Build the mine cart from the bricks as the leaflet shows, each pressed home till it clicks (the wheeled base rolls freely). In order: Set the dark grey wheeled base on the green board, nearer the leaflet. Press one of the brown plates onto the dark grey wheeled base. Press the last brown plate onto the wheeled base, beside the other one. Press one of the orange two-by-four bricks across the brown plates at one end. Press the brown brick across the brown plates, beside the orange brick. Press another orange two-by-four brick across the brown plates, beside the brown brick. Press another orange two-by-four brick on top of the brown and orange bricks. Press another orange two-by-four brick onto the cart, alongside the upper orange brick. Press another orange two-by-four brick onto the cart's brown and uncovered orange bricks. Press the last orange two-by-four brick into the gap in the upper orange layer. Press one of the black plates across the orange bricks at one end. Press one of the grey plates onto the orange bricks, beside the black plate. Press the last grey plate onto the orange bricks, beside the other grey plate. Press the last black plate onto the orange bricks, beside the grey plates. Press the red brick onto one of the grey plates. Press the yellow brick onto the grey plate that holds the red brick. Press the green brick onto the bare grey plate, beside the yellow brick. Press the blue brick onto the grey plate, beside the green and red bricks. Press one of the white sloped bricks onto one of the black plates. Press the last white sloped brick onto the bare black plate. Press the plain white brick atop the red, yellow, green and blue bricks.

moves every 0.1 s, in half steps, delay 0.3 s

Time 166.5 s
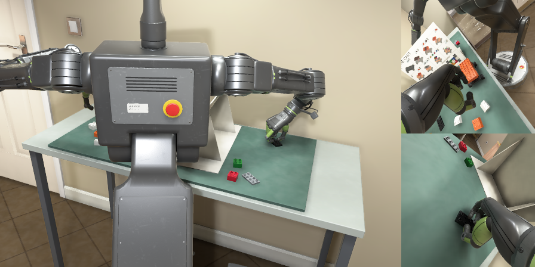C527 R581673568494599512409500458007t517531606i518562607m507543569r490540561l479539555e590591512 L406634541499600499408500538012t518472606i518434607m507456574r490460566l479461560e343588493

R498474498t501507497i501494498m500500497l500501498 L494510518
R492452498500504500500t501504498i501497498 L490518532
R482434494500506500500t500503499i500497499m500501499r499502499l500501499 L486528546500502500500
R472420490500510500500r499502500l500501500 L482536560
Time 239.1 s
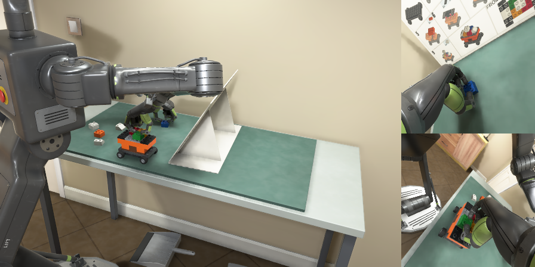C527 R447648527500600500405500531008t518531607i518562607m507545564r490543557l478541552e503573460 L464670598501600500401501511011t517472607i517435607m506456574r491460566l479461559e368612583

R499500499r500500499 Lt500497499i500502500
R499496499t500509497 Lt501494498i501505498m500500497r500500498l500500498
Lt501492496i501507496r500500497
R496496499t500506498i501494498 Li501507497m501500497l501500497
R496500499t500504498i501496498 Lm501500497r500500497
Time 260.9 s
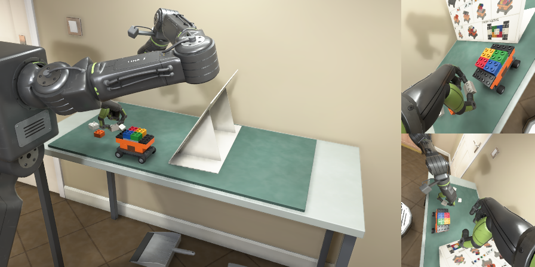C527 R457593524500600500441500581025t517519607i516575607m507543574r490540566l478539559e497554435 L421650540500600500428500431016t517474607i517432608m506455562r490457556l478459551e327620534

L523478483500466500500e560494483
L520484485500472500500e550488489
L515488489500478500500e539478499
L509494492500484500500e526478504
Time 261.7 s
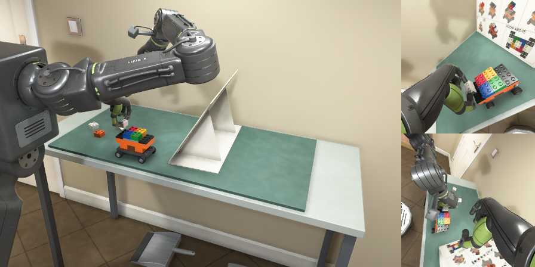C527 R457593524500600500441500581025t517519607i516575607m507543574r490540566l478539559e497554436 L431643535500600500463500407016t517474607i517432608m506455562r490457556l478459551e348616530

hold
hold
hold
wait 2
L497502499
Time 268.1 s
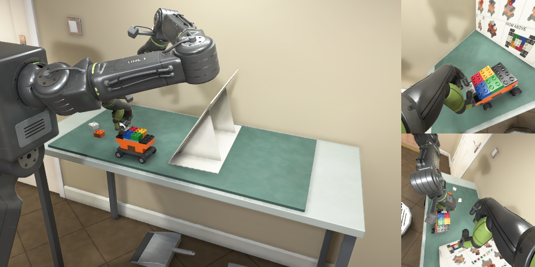C527 R456593524500600500441500581025t517519607i516575607m507543574r490540566l478539559e497554436 L432648535501600500464501407003t518468606i519443607m506457574r490460566l479461559e348609534

L492532497t500497501i500503502
L492530497498500505500t500497501
L491528495t500497502
L492518497
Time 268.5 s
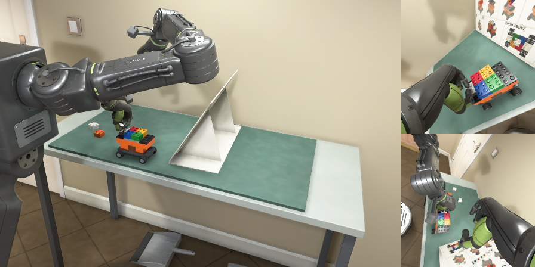C527 R456593524500600500441500581025t517519607i516575607m507543574r490540566l478539559e497554436 L432649535502600501464501407000t517464605i520448605m506457574r490460566l479461559e348610534

L492508497499500503500t500498502
L495504498t500497501i499496503
L497502497t500497501
Lt500496501
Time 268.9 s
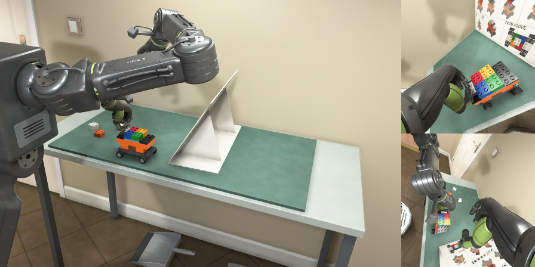C527 R456593524500600500441500581025t517519607i516575607m507543574r490540566l478539559e497554436 L432649535501600500463501407000t517461605i520450606m506457574r490460566l479461559e348610534

L496502500t501500500i500499501
Lt501498498i500503499m500500499r500500499l500500499
Lt501495497i501506498m500500497r500500497l501500497
Lt501493496i501506497
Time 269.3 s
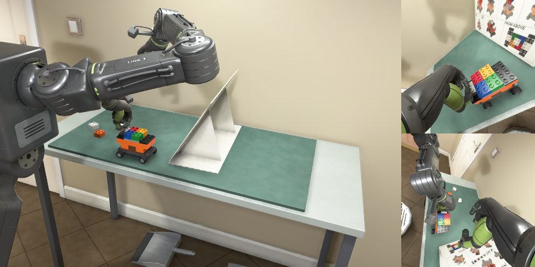C527 R456593524500600500441500581025t517519607i516575607m507543574r490540566l478539559e497554436 L432649535501600500463500407000t517459606i519447607m506457574r490460566l479461559e348610534

L497500499i501505498m500500498
L496490500t501498498i500501499
L491480504500502500500t500506501i499492501m500500502r500500502l500500502
L477470518500504500500t500512502i498487501
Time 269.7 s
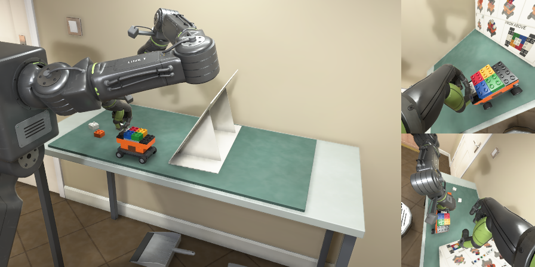C527 R456593524500600500441500581025t517519607i516575607m507543574r490540566l478539559e497554436 L432649535501600500463500407000t517459606i519449606m507457571r490460563l479461557e348610534

R496498500 L461468536500506500500i498487501e458478529
R490506507500504500500 L444472552500510500500t500508502i499492501m500500502r500500502l500500502e434478535
R483518516500508500500 L432476564500514500500t500503500l500500501e418482531
R476532530500514500500 L425480569500514500500t500501499e409484526
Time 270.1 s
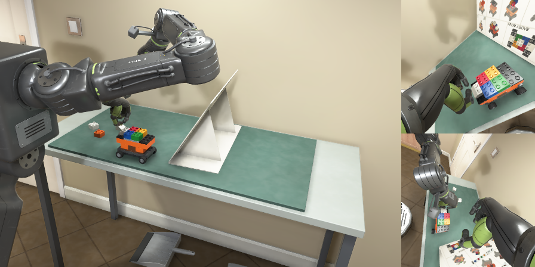C527 R457593524500600500441500581025t517519607i516575607m507543574r490540566l478539559e497554436 L429644538500600500461500408004t517467607i518440607m507457573r491460565l479461558e346608536

R468546542500520500500 L426482571500514500500e409482522
R462560553502526499500 L428484570500514500500e411480517
R456568560502530499500 L428480570500514500500
R453572564500530500500 L425482569500514500500
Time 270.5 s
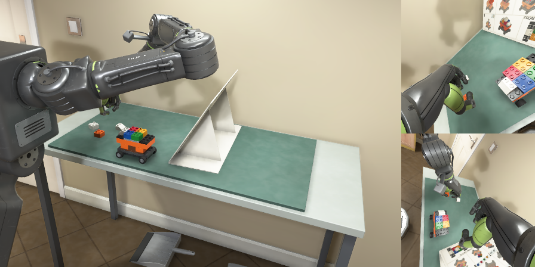C527 R453598529499600499448500585025t517519607i516575607m507543574r490540566l478539559e497552439 L414640552500600500453500412011t517471607i518434608m507457574r491460566l479461560e329604543

R454574566500532500500 L425482569500514500500
R454574566502532499500 L425482569500514500500
R454572566502532499500e454508600 L427482568502514499500
R454574566502532499500e448522601 L433484562502512499500
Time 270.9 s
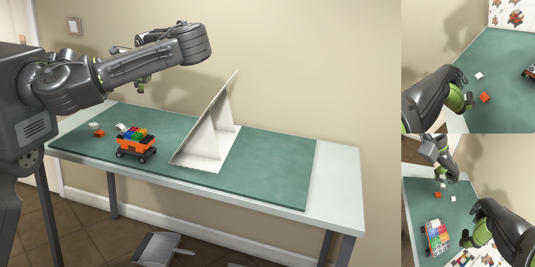C527 R444614543500600499468501595025t517519607i516575607m507543574r490540566l478539559e493550455 L398636568500600500443500418011t517471606i518434608m507457574r491460566l479461560e309599545

R454574566502532499500 L441486554500510500500
R457574567502532499500 L452490545500510500500
R457572567502534499500 L463494536500508500500
R457574567502534499500e424562581 L476502521500504500500
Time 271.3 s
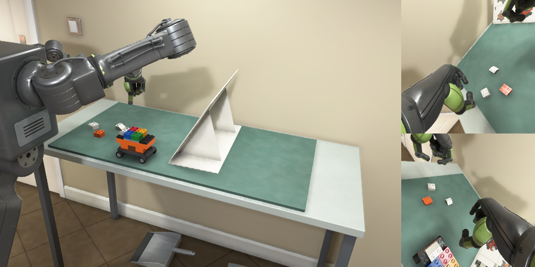C527 R434631558500600499491501600025t517519607i516575607m507543574r490540566l478539559e483551477 L383633583500600500435500424011t517471606i518434608m507457574r491460566l479461560e295595543

R459572566501532497500e416562573 L488504507
R462568562501530497500e422574557 L496504500
R465562554502528499500e429582542
R473554542502524499500
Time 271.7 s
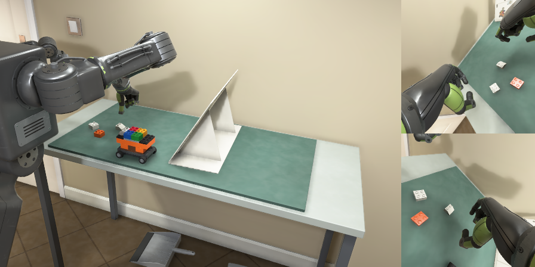C527 R424648573500600499516501599025t517519607i516575607m507543574r490540566l478539559e469564495 L376633590500600500432500427011t517471606i518434608m507457574r491460566l479461560e289594542

R481542532502518499500
R489530520502510499500
R495518509502506499500
R501508502
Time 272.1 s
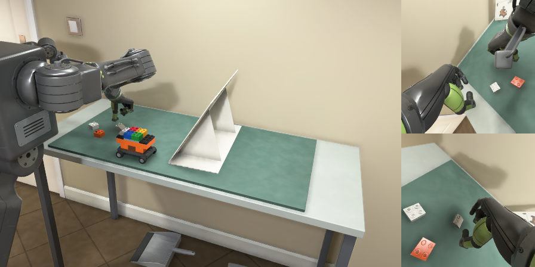C527 R416662586500600499535501594025t517519607i516575607m507543574r490540566l478539559e450581506 L376633590500600500432500427011t517471606i518434608m507457574r491460566l479461560e289594542

hold
hold
hold
hold
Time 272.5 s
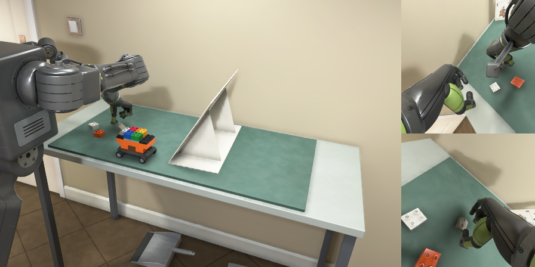C527 R415665587500600500538500593025t517519607i516575607m507543574r490540566l478539559e447584507 L376633590500600500432500427011t517471606i518434608m507457574r491460566l479461560e289594542

hold
R505496496 L503496497
L505496496
hold
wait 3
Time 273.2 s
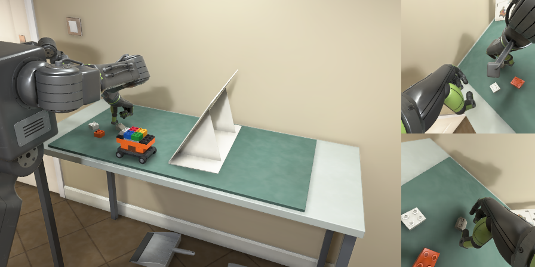C527 R416665587500600500538500593025t517519607i516575607m507543574r490540566l478539559e448584507 L376633590500600500432500427011t517471606i518434608m507457574r491460566l479461560e289594542

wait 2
R499510494500496500500
R497522493501494502500
R499528494
R500526496
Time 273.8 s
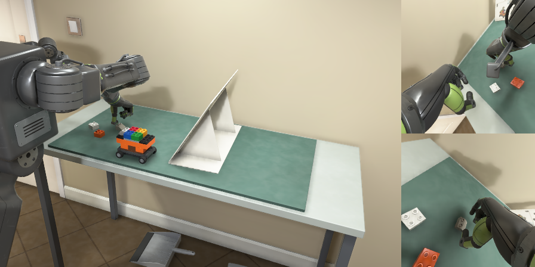C527 R415666587500600500537500593025t517519607i516575607m507543574r490540566l478539559e448584507 L376633590500600500432500427011t517471606i518434608m507457574r491460566l479461560e289594542

R501516497
R501508497
hold
hold
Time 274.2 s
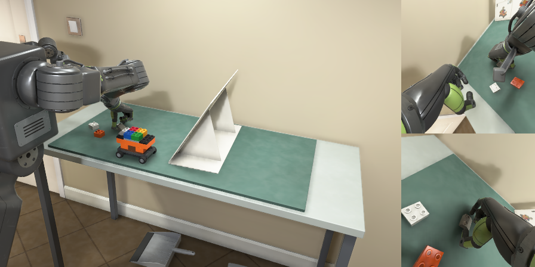C527 R415671587499600500535500594025t517519607i516575607m507543574r490540566l478539559e447588506 L376633590500600500432500427011t517471606i518434608m507457574r491460566l479461560e289594542

hold
Rt501510499i501490500
Rt500502499i501498499
Rt500503500i500497500
Rt500501500i500499500
Rt499500500i501495500m500500499r500500499l501500499
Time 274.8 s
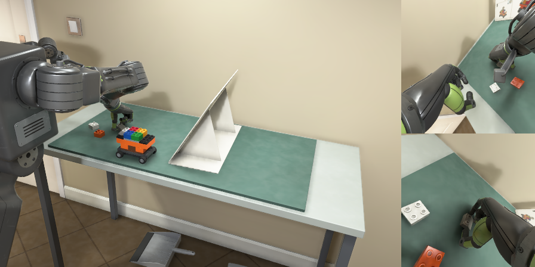C527 R415672587500600500535500594019t517523606i517571608m507543574r490540566l478539559e447589506 L376633590500600500432500427011t517471606i518434608m507457574r491460566l479461560e289594542

Rt500501500i500496500m500500501r500501500l501500500
Ri500499500
Rt501504499i500499499m499500500
Rt501507498i501496498m500500497r500500497l500500497
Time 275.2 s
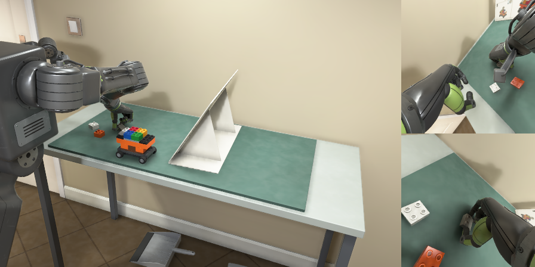C527 R415672587500600500535500594017t517524606i517569607m507543574r490540566l478539559e447589506 L376633590500600500432500427011t517471606i518434608m507457574r491460566l479461560e289594542

Rt501508497i501493497
Rt500506498m500500497
Rt500507498i501492497m500500497r500500497l501500498
Rm500500497l501501498
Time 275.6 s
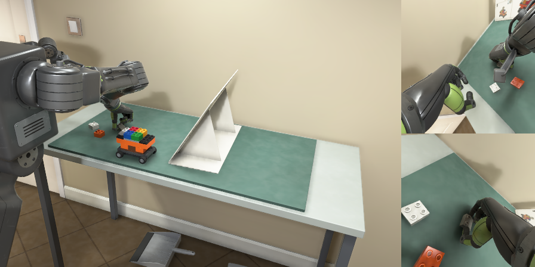C527 R415672587500600500535500594015t517525606i517568607m506543573r490541564l479539558e447589506 L376633590500600500432500427011t517471606i518434608m507457574r491460566l479461560e289594542

Ri501492498m500500497r500500497l501501498
Rm500500497r500500497l500500498
R500490496 L501500497
R502478495m500500497r499501497l500500498e502482504 L503504497
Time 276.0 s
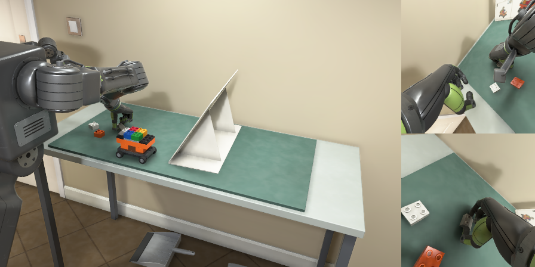C527 R415672587500600500535500594015t517525606i517568607m506543569r490540561l479540555e447589506 L376633590500600500432500427011t517471606i518434608m507457574r491460566l479461560e289594542

R509462485 L507512495
R521450467 L508520494
R533444446m500501498r500501499l500501499 L510526493501502502500
R546446426 L513532494e512510502
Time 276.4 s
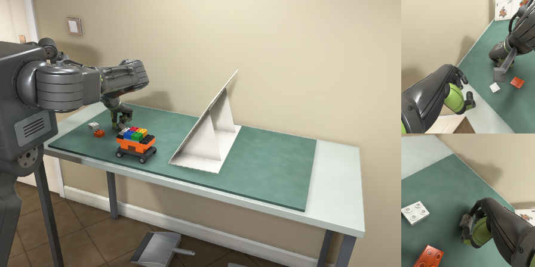C527 R415669586500600500535500594015t517525606i517568608m506543566r490541558l479540553e449585506 L376634590501600500432500427011t517471606i518434608m507457574r491460566l479461560e290595542

R554450413 L515540494500500500500e513514501
R555454411m500501499r500501499l500501499 L517546493e517520499
R555454411 L517552493
R557454410e570460430 L515552495
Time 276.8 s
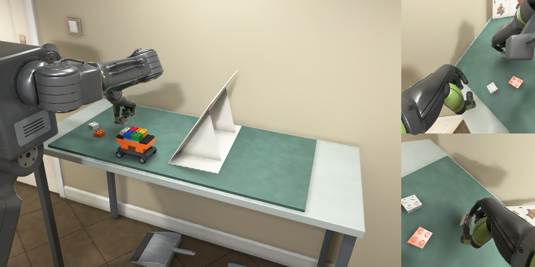C527 R422659576500600501535499594015t517525606i517568608m506544564r490542557l478541552e461577501 L378640590500600500431500428011t517471606i518434608m507457574r491460566l479461560e291596542

R557458410e565462424 L517548495
R557460410e560470417 L513542494
R555468411e556478413 L510536493
R552478414e549488411 L509530496
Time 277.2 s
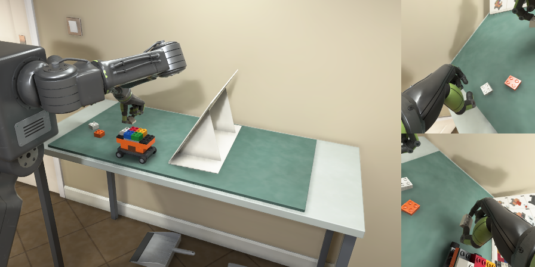C527 R434649557500600501536499593016t517525606i517568608m506545563r490542556l478542551e479567487 L382651589500600500431500427011t517471606i518434608m507457575r491460566l479461560e294601541

R547488423 L507526497
R537500438e532518427 L505522496
R526504458500502500500e524526444 L503514497
R515510474 L500508500
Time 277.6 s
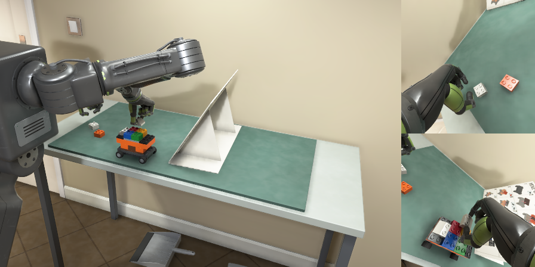C527 R447642538500600501535499594016t517525606i517568608m506545563r490542556l478542551e491562467 L385660588500600500431500427011t517471606i518434608m507457575r491460566l479461560e297605540

R505508487 L498504501
L497500499500502500500
hold
hold
